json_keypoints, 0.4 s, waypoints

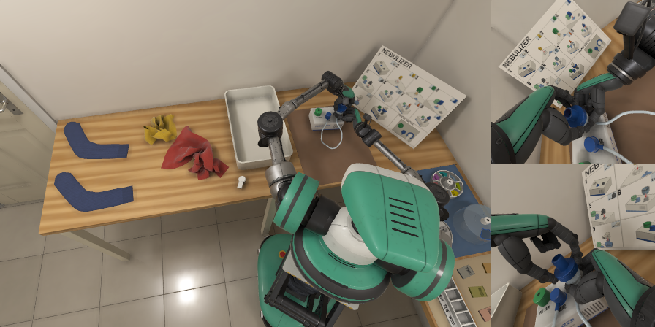R 653 217 945, 4 93 -37, 100 -4 0, 1, tips 17 35 123, 16 58 123, 6 45 63, -10 43 55, -22 42 51. L 654 210 988, 1 0 -100, -75 66 -1, 38, tips 15 -21 124, 24 -74 126, 6 -73 125, -10 -43 56, -22 -42 51. Base. Camera -311 203 1997, 42 22 -88, 48 -88 1
{"right": {"points": [648.3, 106.3, 989.9, 642.2, 217.9, 944.9, 663.5, 217.0, 944.9], "thumb": [16.9, 34.9, 122.8], "index": [16.2, 57.7, 122.9], "middle": [6.5, 44.8, 63.0], "ring": [-10.3, 42.7, 55.4], "little": [-21.8, 41.7, 50.8]}, "left": {"points": [653.2, 210.0, 1108.0, 632.5, 228.6, 987.7, 675.9, 190.8, 988.2], "thumb": [15.5, -20.8, 124.2], "index": [24.4, -73.6, 125.6], "middle": [6.4, -73.1, 125.4], "ring": [-10.0, -43.0, 55.9], "little": [-21.8, -41.6, 50.6]}, "base": [0.0, 0.0, 0.000]}

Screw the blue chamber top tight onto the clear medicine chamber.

{"right": {"points": [648.5, 104.0, 989.4, 642.8, 215.9, 945.1, 662.8, 215.1, 945.0], "thumb": [17.9, 68.5, 105.8], "index": [23.1, 25.7, 104.9], "middle": [6.5, 44.9, 63.1], "ring": [-10.4, 42.9, 55.3], "little": [-21.3, 41.2, 51.6]}, "left": {"points": [653.5, 210.6, 1108.8, 631.1, 230.1, 988.7, 677.2, 192.0, 988.8], "thumb": [15.4, -19.8, 124.3], "index": [24.5, -74.7, 125.6], "middle": [6.4, -74.2, 125.4], "ring": [-10.2, -43.3, 55.8], "little": [-21.4, -41.6, 50.5]}, "base": [0.0, -0.1, 0.000]}
